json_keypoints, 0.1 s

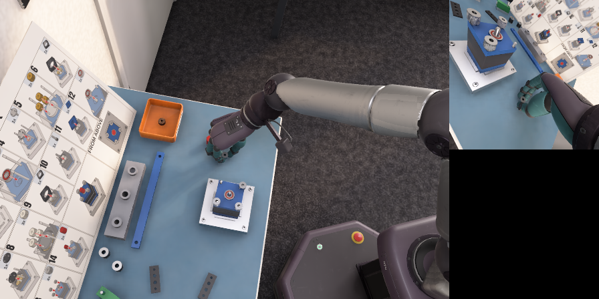R 432 -370 17, 0 0 -100, 100 7 0, 7, tips 15 36 125, 24 58 126, 6 58 125, -10 40 60, -21 39 55. Base. Camera 584 14 925, -15 -40 -91, -97 24 6
{"arm": {"points": [432.6, -369.7, 136.5, 418.8, -370.4, 16.5, 446.1, -368.6, 16.5], "thumb": [15.5, 35.9, 124.6], "index": [23.9, 58.0, 125.7], "middle": [6.3, 58.5, 125.3], "ring": [-9.8, 40.4, 60.5], "little": [-20.6, 39.1, 55.2]}, "base": [0.0, 0.0, 0.000]}

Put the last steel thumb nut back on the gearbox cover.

{"arm": {"points": [432.5, -370.0, 141.2, 422.5, -370.5, 21.2, 442.4, -369.2, 21.2], "thumb": [15.3, 43.3, 122.3], "index": [23.0, 54.6, 124.5], "middle": [6.1, 54.3, 123.6], "ring": [-9.9, 41.0, 59.2], "little": [-20.3, 39.6, 54.5]}, "base": [-0.1, 0.1, 0.000]}
